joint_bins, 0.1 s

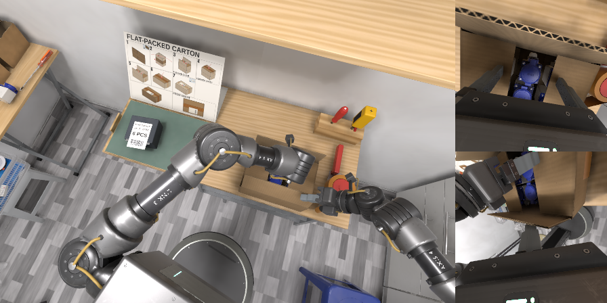R joints 106 40 -119 103 -33 33 -29, 506 -140 198, -16 65 -74, 17 -72 -67, 0. L joints 103 -13 -123 69 -62 10 8, 598 -30 121, 24 6 -97, 23 -97 0, 110. Torso joints 757. Base. Camera 256 17 1046, 29 17 -94, 51 -86 1

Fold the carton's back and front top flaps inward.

124 123 128 119 129 131 125 1 128 128 128 128 128 128 128 254 128 128 128 128
